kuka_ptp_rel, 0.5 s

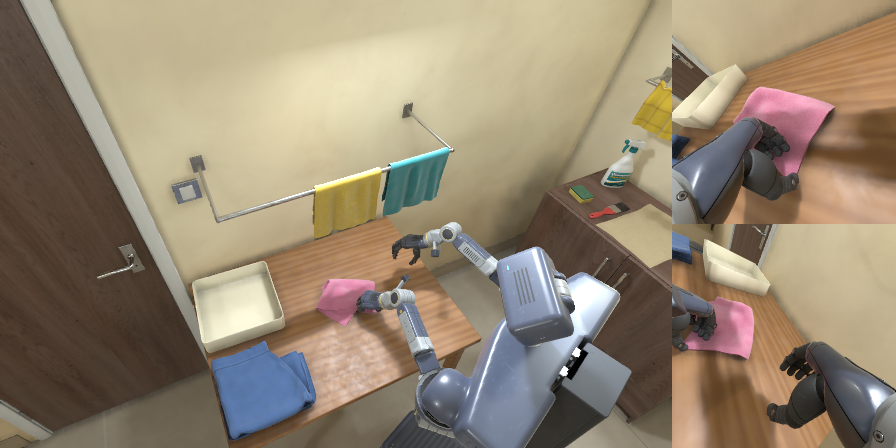R joints 65 44 -63 83 65 -63 -26, 557 -296 898, 11 18 -98, 90 40 17, 53, tips 15 13 124, 21 80 126, 4 80 125, -13 81 122, -28 83 109. L joints -63 36 36 63 -47 -62 56, 533 -92 797, 7 -11 -99, -96 -28 -4, 34, tips 15 -22 124, 21 -71 126, 4 -71 125, -12 -71 121, -28 -74 109. Torso joints 598. Base. Camera 9 609 2159, 50 -48 -72, -69 -72 0

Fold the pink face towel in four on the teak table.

R: PTP_REL {A1 0.02, A2 -0.01, A3 0.00, A4 0.05, A5 -0.02, A6 -0.02, A7 0.03}
R: GRIP(52.4)
L: PTP_REL {A1 -0.02, A2 -0.02, A3 0.00, A4 0.05, A5 0.02, A6 -0.02, A7 -0.01}
L: GRIP(16.0)
L: SET_thumb({thumb_x 0.1, thumb_y -3.3, thumb_z 0.0})
L: SET_index({index_x 0.0, index_y 6.4, index_z -0.9})
L: SET_middle({middle_x 0.1, middle_y 4.5, middle_z -0.2})
L: SET_ring({ring_x 0.0, ring_y 6.1, ring_z -0.4})
L: SET_little({little_x -0.2, little_y 6.4, little_z 0.0})
